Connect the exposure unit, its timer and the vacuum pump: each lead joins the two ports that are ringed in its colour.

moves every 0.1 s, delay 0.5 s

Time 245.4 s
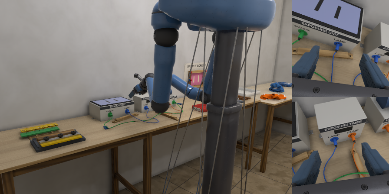C513 R518597692471565570587488547080e595584604 L479596664453562563573487567079e518583552

hold
hold
hold
hold
hold
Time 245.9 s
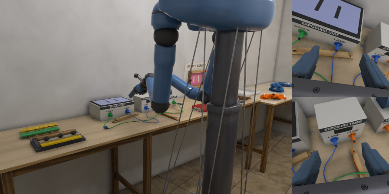C513 R518597692471565570587488547080e595584604 L479596664453562563573487567079e518583552

done
